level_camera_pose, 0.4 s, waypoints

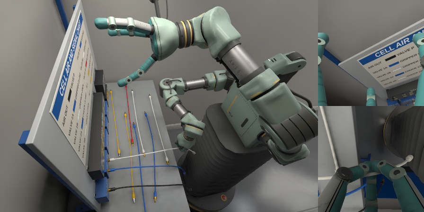R 192 829 445, -8 99 9, 93 11 -35, 0, tips 0 -4 147, 5 4 148, -4 4 149. L -89 196 351, -96 17 -20, -20 0 98, 142, tips 0 82 147, 71 -41 147, -71 -41 147. Base. Camera 1732, 6 74 67, 100 -8 0
R548707361492599509593511465000t500500500i500500500m500500500 L478549338404517480480500598142t500500500i500500500m500500500 B500500500

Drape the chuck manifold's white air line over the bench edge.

R549709361494599508593508465066t500539467i457475447m544473444 L478549338404518480480500598142
